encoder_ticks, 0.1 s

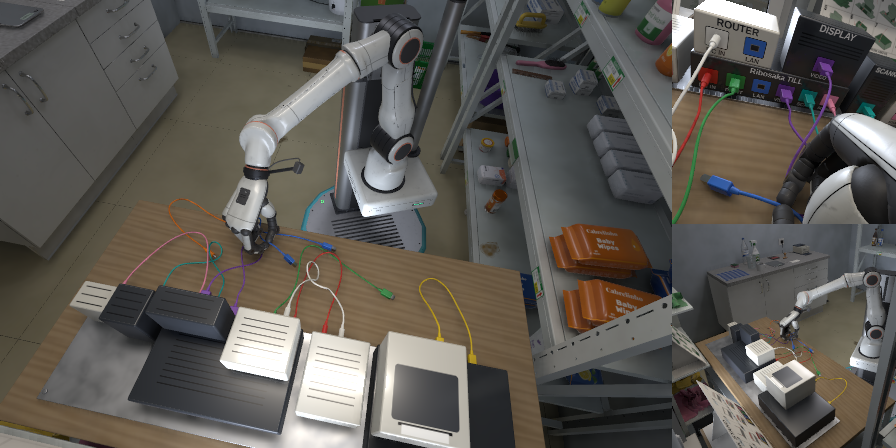R joints 71 5 110 30 50 -59, 366 -465 19, 20 20 -96, 69 -72 0, 0, tips 25 55 154, 27 74 157, 9 64 90, -14 61 80, -31 59 73. Torso joints 284. Base. Camera 854 -434 810, -54 18 -82, 24 97 5
2859,2103,3304,2384,2616,1373,0,25,55,154,27,74,157,9,64,90,-14,61,80,-31,59,73,284,0,0,2048

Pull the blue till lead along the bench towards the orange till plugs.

2859,2103,3304,2384,2616,1375,0,25,53,154,26,77,156,9,63,95,-14,60,82,-30,58,76,284,0,0,2048
